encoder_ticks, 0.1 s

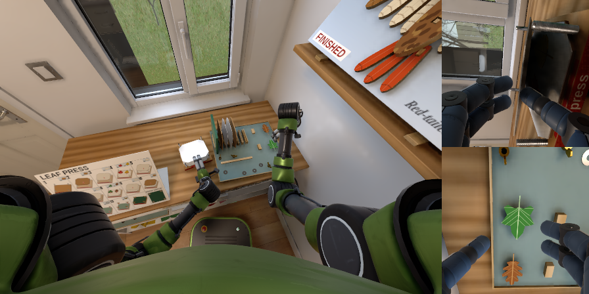R joints 7 19 101 -31 -98 -128, 581 -331 921, 2 7 -100, -35 93 6, 54, tips 0 -36 145, 12 35 147, -12 35 146. L joints -43 -20 112 -41 -75 71, 465 135 869, 91 39 -10, -9 -4 -100, 8, tips 0 14 145, 12 -11 146, -12 -11 146. Torso joints 607. Base. Head 1 59. Camera 101 0 1598, 52 1 -85, 1 -100 0
2130,2266,3201,1694,934,596,54,0,-36,145,12,35,147,-12,35,146,1564,1822,3327,1576,1195,2852,8,0,14,145,12,-11,146,-12,-11,146,607,0,0,2048,2054,2715

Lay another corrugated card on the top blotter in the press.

2130,2266,3201,1694,934,596,55,0,-36,145,12,35,147,-12,35,146,1520,1809,3348,1567,1161,2881,13,0,16,145,12,-14,146,-12,-14,146,607,0,0,2048,2055,2714
